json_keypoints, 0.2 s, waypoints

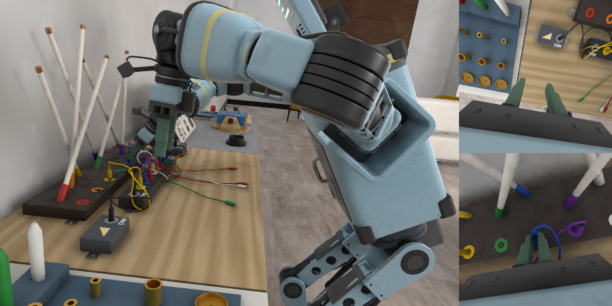R 713 -144 59, 58 0 -82, 0 -100 0, 12. L 477 354 244, 9 0 -100, 0 -100 0, 42. Base. Camera 325 975 421, 4 -96 -27, -99 -7 9
{"right": {"points": [643.9, -143.5, 157.2, 713.4, -127.9, 59.3, 713.3, -159.5, 59.3]}, "left": {"points": [466.4, 353.3, 363.8, 477.4, 322.8, 244.2, 477.5, 384.4, 244.4]}, "base": [0.0, 0.0, 0.000]}

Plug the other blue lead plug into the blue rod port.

{"right": {"points": [645.6, -143.5, 145.0, 714.4, -133.6, 46.6, 714.4, -153.6, 46.6]}, "left": {"points": [467.3, 353.3, 363.6, 478.2, 322.8, 244.0, 478.3, 384.4, 244.2]}, "base": [0.0, -0.1, 0.000]}
